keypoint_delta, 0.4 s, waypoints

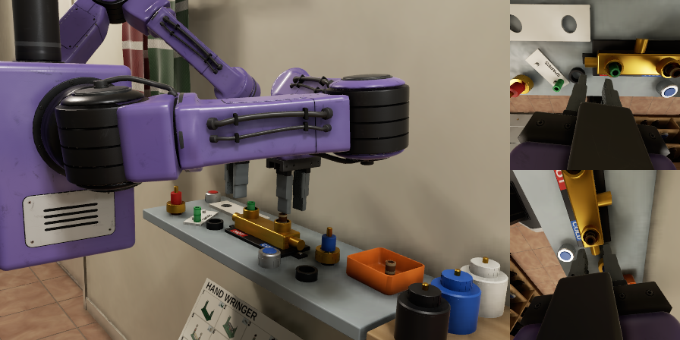R 78 254 894, 0 100 0, 79 0 61, 28. L -33 255 1002, 0 100 0, 47 0 -88, 28. Base. Camera 347, 1 21 98, 100 -3 0

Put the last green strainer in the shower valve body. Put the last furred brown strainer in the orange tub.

R484500513501500500500500501 L425526537500500501499500500 B500500500
